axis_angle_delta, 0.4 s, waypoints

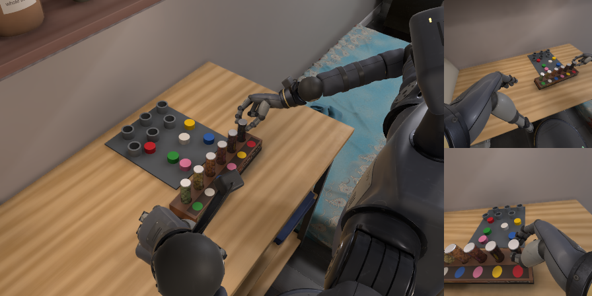R 494 -262 109, 23 67 -71, 94 -33 0, 22, tips 15 28 124, 23 66 126, 6 65 125, -10 42 57, -22 41 52. L 333 285 363, -12 -50 -86, -99 10 8, 96, tips 15 12 123, 21 -106 124, 4 -106 125, -13 -107 122, -28 -104 102. Base. Camera 144 569 907, 32 -63 -71, -87 -50 5

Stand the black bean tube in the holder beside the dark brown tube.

right position: 0.0 0.0 0.0; rotation: -0.48 0.79 -0.39 0.2; gripper: 2.8; thumb: 0.0 -0.3 0.0; index: 0.0 0.3 0.0; middle: 0.0 0.3 0.0; ring: 0.0 -0.1 0.0; little: 0.0 0.0 0.0
left position: 0.0 0.0 0.0
base: 0.0 0.0 0.0
